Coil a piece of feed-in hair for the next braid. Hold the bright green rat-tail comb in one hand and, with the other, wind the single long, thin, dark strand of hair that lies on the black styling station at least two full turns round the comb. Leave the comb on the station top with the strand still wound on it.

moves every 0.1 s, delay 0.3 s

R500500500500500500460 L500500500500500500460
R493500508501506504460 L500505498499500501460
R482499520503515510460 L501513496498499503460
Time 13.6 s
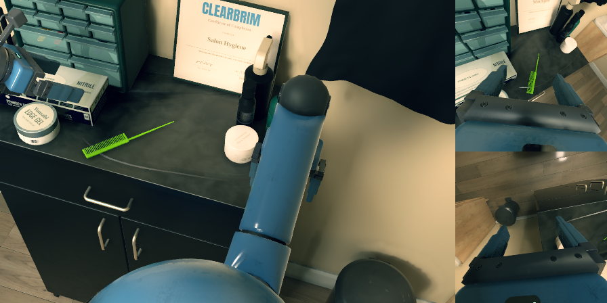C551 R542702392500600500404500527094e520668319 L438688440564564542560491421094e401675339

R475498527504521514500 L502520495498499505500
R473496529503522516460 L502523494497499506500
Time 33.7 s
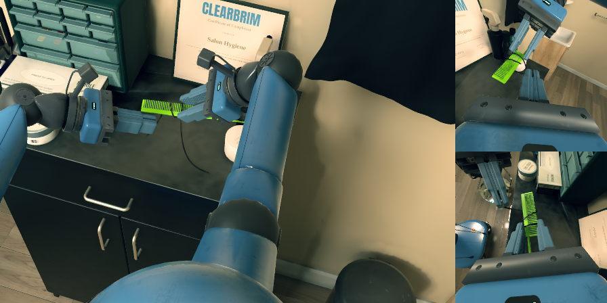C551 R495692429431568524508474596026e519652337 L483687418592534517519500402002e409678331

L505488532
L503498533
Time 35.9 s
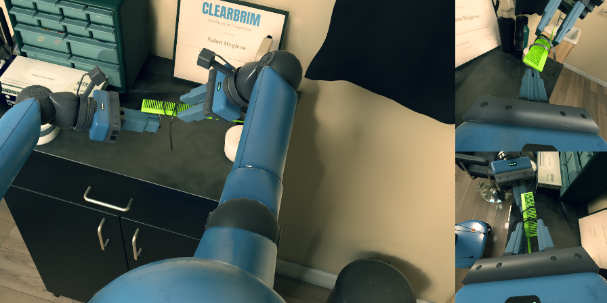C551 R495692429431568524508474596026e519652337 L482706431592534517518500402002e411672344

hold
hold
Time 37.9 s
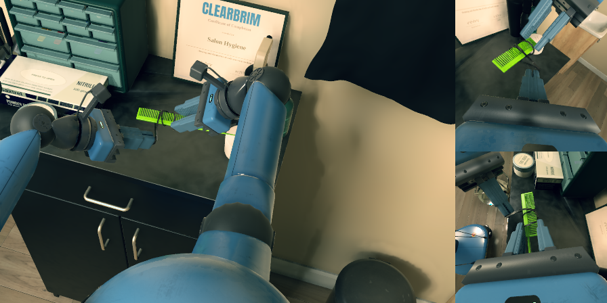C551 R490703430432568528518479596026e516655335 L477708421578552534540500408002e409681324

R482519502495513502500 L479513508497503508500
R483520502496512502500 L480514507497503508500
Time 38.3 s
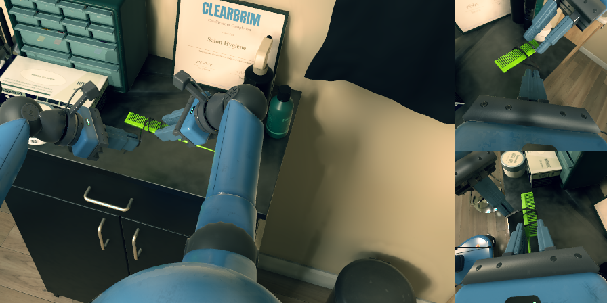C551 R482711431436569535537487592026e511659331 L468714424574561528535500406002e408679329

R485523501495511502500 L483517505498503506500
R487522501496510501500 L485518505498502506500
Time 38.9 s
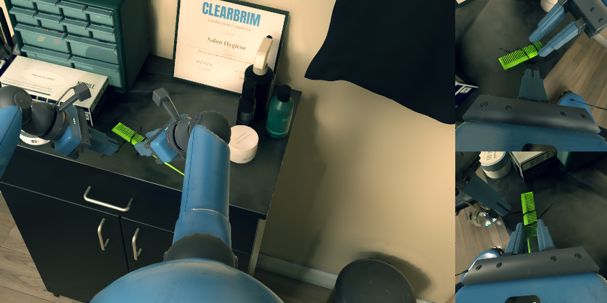C551 R473725431443570543558498581026e505661330 L457725428567572520528500404002e407676338

R497510499 L497508501
R499505499 L498505500500500501500
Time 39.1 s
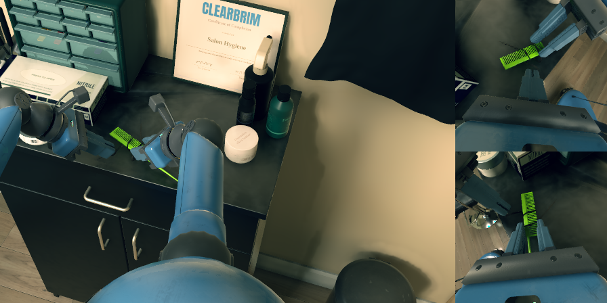C551 R471729432445571544561499579026e504661330 L455728429565573518527500404002e406675339

hold
hold
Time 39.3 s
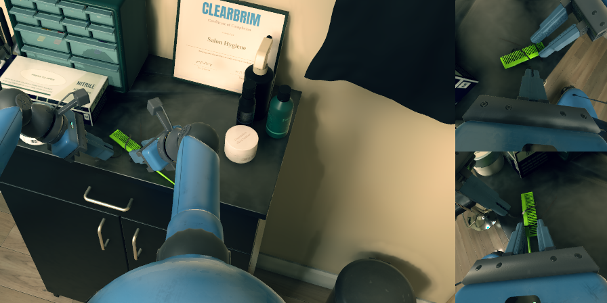C551 R470731432445571545563500578026e504660331 L455730429565574518527500404002e406674340

R500500500500500500520 L500499499500500500513
hold
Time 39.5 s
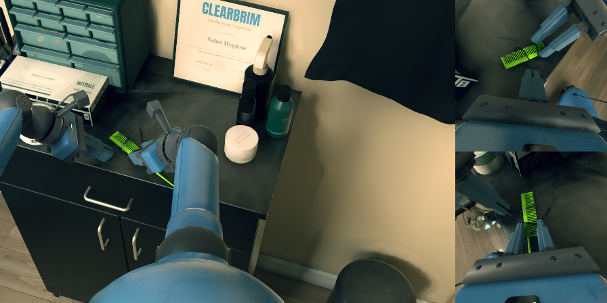C551 R470731432445571545563500578026e504660331 L454731429564574518527500404002e406674340

hold
hold
hold
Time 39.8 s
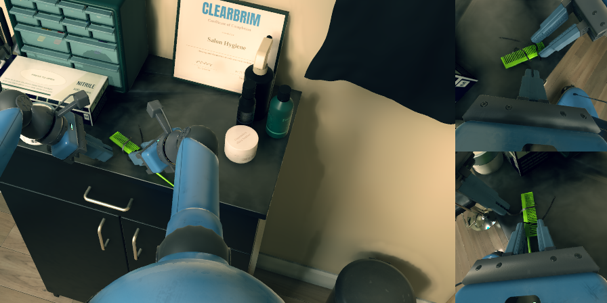C551 R470732432445571545563500578026e504660331 L454731429564574518527500404002e406675340

hold
hold
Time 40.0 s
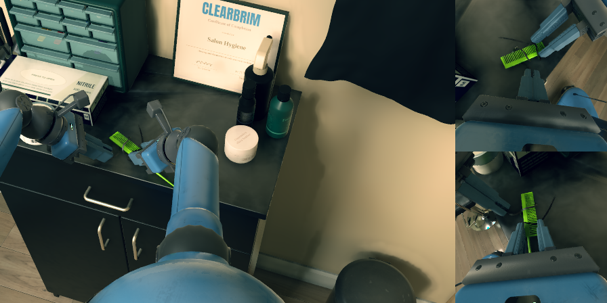C551 R470732432445571545563500578040e504660331 L454731429564574518527500404015e406675340

hold
hold
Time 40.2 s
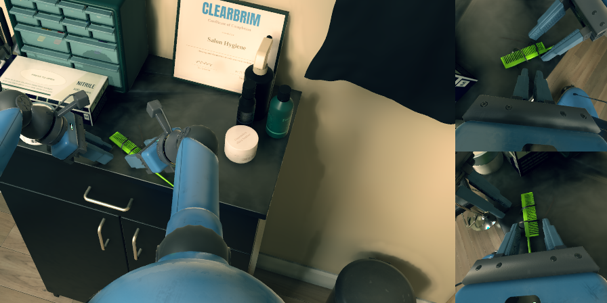C551 R470732432445571545563500578046e504660331 L454731429564574518527500404015e406675340

hold
R500498499 L500499500
R503493497 L496493499
R507486494 L492485498
R510479490 L488478496
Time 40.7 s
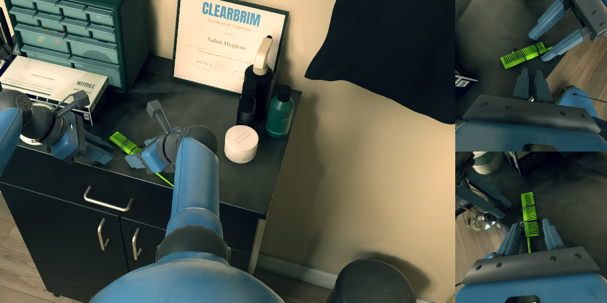C551 R470731432445571545563500578046e504660331 L454731429564574518527500404015e406675340

R511473487 L486472493
R510467484 L484467490
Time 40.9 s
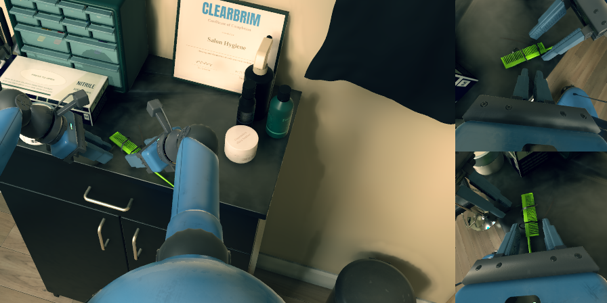C551 R471730431445571545563500578046e504663328 L453728429564574518527500404015e406675339

R508463483 L484464489
R506462482 L485463488
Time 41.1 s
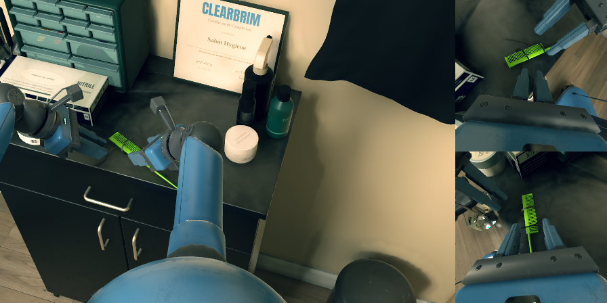C551 R474724429445571545563499578046e505667323 L450723428564574518527500404015e404676337

R505465483 L486464488
R503479489 L491478493
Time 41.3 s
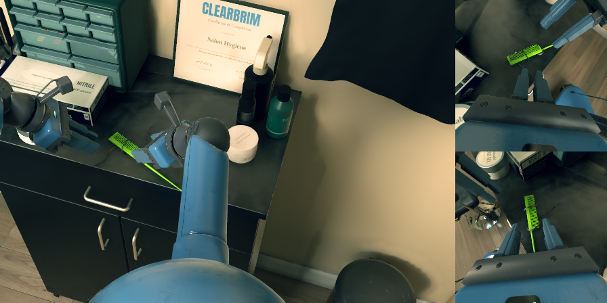C551 R476717425445571545563499578046e506671318 L447715425564574519527501404015e403677335

R501493497 L498493498
hold
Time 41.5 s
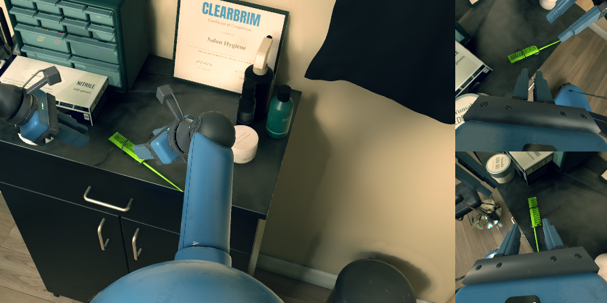C551 R477708421446571545563499578046e506673314 L443707423564574519527501404015e402678333

hold
R500500500
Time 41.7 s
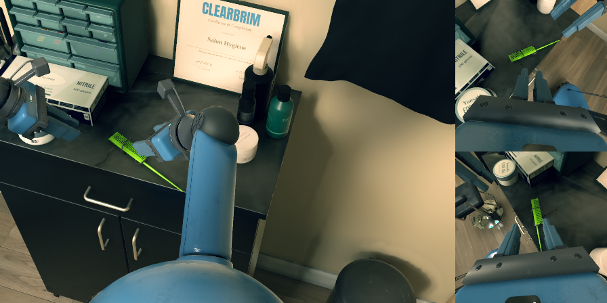C551 R478705419445571545563499578046e507673313 L442703421564574518527500404015e402678333

hold
hold
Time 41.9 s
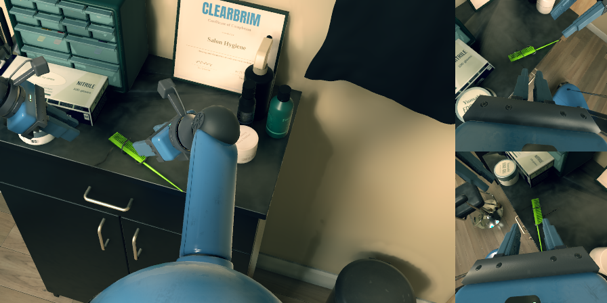C551 R478705419445571545563500578046e507673314 L442703421564574518527500404015e402678333

hold
hold
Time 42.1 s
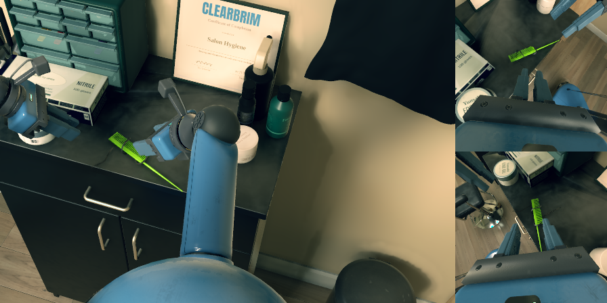C551 R478705419445571545563500578046e507673314 L442704422564574518527500404015e402678333

hold
hold
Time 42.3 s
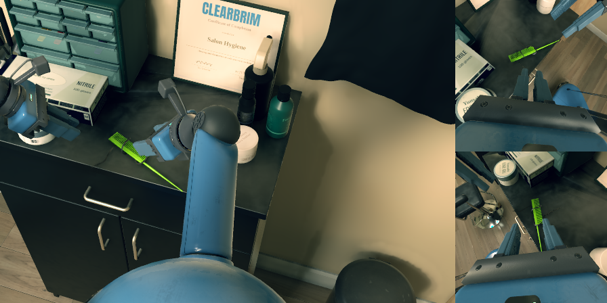C551 R478705419445571545563500578046e507673314 L442703421564574518527500404015e402678333

hold
hold
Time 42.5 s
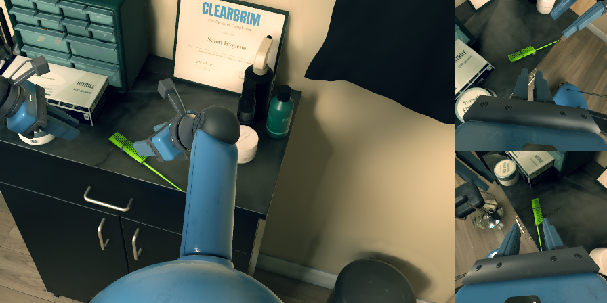C551 R478705419445571545563500578046e507673314 L442703421564574518527500404015e402678333

hold
hold
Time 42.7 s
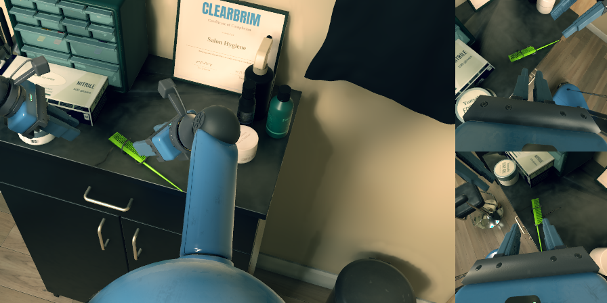C551 R478705419445571545563500578046e507673314 L442704422564574518527500404015e402678333

hold
hold
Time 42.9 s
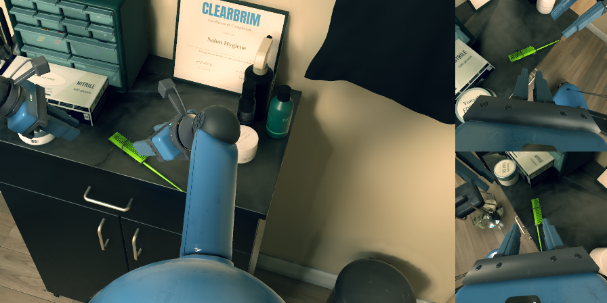C551 R478705419445571545563500578046e507673314 L442703422564574518527500404015e402678333

hold
hold
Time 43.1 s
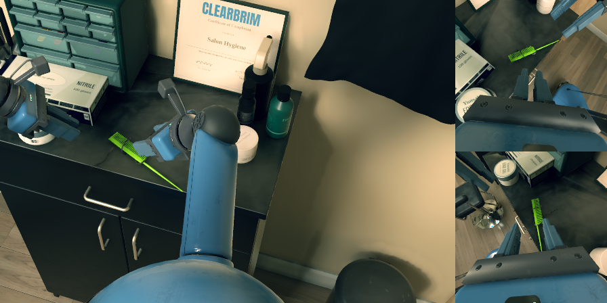C551 R478705419445571545563500578046e507673314 L442703421564574518527500404015e402678333

hold
hold
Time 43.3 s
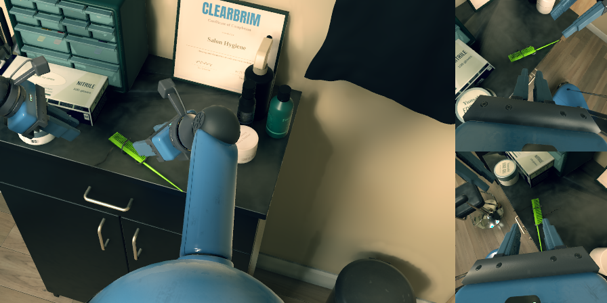C551 R478705419445571545563500578046e507673314 L442703422564574518527500404015e402678333

done
